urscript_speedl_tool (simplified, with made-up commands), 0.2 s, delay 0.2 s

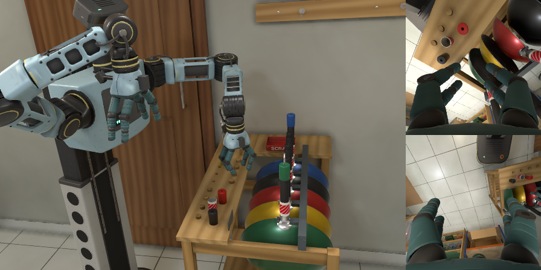R -189 354 888, 0 100 0, 46 0 89, 112, tips 19 -66 131, 19 66 131, -19 66 131, -19 -66 131. L 65 666 1219, 2 100 0, 92 -1 39, 42, tips 19 29 131, 19 -29 131, -19 -29 131, -19 29 131. Base. Camera 847, -3 40 91, 100 8 0

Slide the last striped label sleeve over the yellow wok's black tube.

right: speedl(in_tool([0.000, 0.000, 0.000, 0.00, 0.00, 0.00]), a=5)
right: rq_move(0)
right: set_thumb([0.000, 0.000, 0.000])
right: set_index([0.000, 0.000, 0.000])
right: set_middle([0.000, 0.000, 0.000])
right: set_ring([0.000, 0.000, 0.000])
left: speedl(in_tool([0.037, -0.111, 0.111, 0.02, -0.04, 0.25]), a=5)
left: rq_move(159)
left: set_thumb([0.000, 0.000, 0.000])
left: set_index([0.000, 0.000, 0.000])
left: set_middle([0.000, 0.000, 0.000])
left: set_ring([0.000, 0.000, 0.000])
set_base([0.000, 0.000, 0.00])
